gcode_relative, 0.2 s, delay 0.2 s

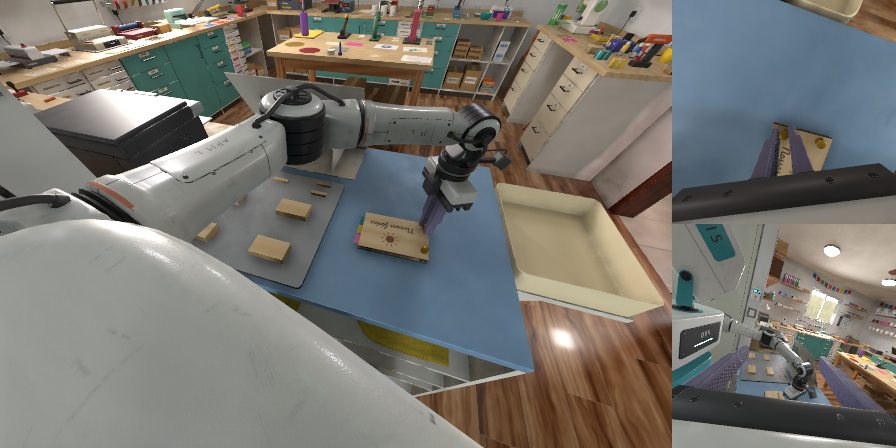R 425 -228 450, 2 100 -7, 99 0 16, 128. L 572 53 35, 0 0 -100, -74 -68 0, 17. Base. Head 34 50. Camera 134 43 478, 54 36 -76, 55 -83 0

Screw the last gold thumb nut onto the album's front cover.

T2 G91 G1 X0.1 Y-0.4 Z0.0 A0.0 B0.0 C-25.6 S10.0
